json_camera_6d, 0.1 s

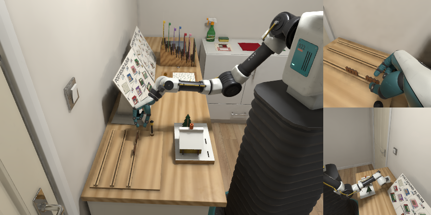R -97 81 1133, -1 100 4, -100 -1 -9, 7, tips 15 31 124, 15 63 125, 6 43 74, -10 41 66, -22 39 59. Base. Camera 810, 0 -82 -57
{"arm": {"position": [-0.097, 0.081, 1.133], "rotation": [0.091, 0.038, -0.995, -0.996, -0.011, -0.091], "gripper": 0.007, "thumb": [0.015, 0.031, 0.124], "index": [0.015, 0.063, 0.125], "middle": [0.006, 0.043, 0.074], "ring": [-0.010, 0.041, 0.066], "little": [-0.022, 0.039, 0.059]}, "base": [0.000, 0.000, 0.000]}

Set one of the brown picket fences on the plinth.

{"arm": {"position": [-0.113, 0.093, 1.148], "rotation": [0.017, 0.007, -1.000, -0.998, -0.061, -0.018], "gripper": 0.008, "thumb": [0.015, 0.030, 0.124], "index": [0.015, 0.063, 0.125], "middle": [0.006, 0.043, 0.073], "ring": [-0.010, 0.041, 0.066], "little": [-0.021, 0.039, 0.059]}, "base": [0.000, 0.000, -0.001]}
